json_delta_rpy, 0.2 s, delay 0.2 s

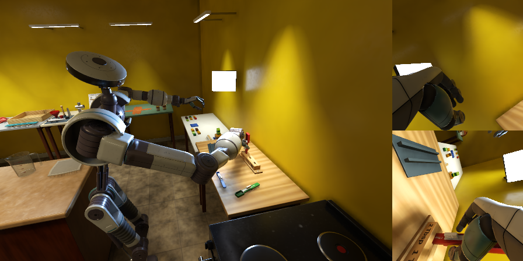R 912 179 117, 68 2 -73, 4 100 7, 22, tips 22 28 153, 22 88 155, 9 53 88. L 690 668 304, 70 -13 -70, -69 12 -71, 18, tips 21 -39 154, 33 -77 155, 9 -77 154. Base. Camera 295 -958 818, 18 89 -41, 97 -22 -5

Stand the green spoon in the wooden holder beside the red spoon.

{"right": {"position": {"x": -12.1, "y": -3.6, "z": 16.0}, "rotation": {"roll": 0.0, "pitch": 1.0, "yaw": -1.5}, "grip": 0.11, "thumb": {"thumb_x": -0.5, "thumb_y": 2.8, "thumb_z": -0.5}, "index": {"index_x": 0.5, "index_y": -3.9, "index_z": -0.5}}, "left": {"grip": 0.16}}
